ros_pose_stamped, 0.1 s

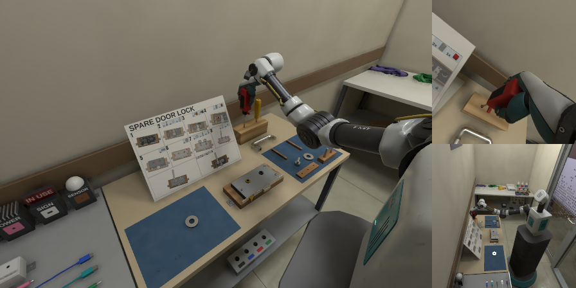R 615 -509 1007, 0 0 -100, 96 -26 0, 35, tips 16 21 124, 22 72 125, 5 71 125, -10 42 57, -22 41 51. Base. Camera 152 266 1452, 51 -60 -61, -77 -63 -3
pose: {position: {x: 0.6154, y: -0.5091, z: 1.0072}, orientation: {x: 0.795, y: 0.607, z: 0.002, w: 0.001}}
gripper: {position: 0.0352}
thumb: {thumb_x: 0.0158, thumb_y: 0.0214, thumb_z: 0.1240}
index: {index_x: 0.0220, index_y: 0.0720, index_z: 0.1253}
middle: {middle_x: 0.0049, middle_y: 0.0713, middle_z: 0.1251}
ring: {ring_x: -0.0103, ring_y: 0.0415, ring_z: 0.0567}
little: {little_x: -0.0219, little_y: 0.0414, little_z: 0.0510}
base: {forward: 0.0000, left: 0.0000, turn_left: 0.000}

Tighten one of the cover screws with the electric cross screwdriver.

pose: {position: {x: 0.6165, y: -0.5092, z: 1.0361}, orientation: {x: 0.795, y: 0.607, z: 0.001, w: 0.001}}
gripper: {position: 0.0207}
thumb: {thumb_x: 0.0179, thumb_y: 0.0645, thumb_z: 0.1060}
index: {index_x: 0.0203, index_y: 0.0442, index_z: 0.1155}
middle: {middle_x: 0.0050, middle_y: 0.0461, middle_z: 0.1139}
ring: {ring_x: -0.0105, ring_y: 0.0415, ring_z: 0.0569}
little: {little_x: -0.0214, little_y: 0.0412, little_z: 0.0509}
base: {forward: -0.0001, left: 0.0000, turn_left: 0.000}
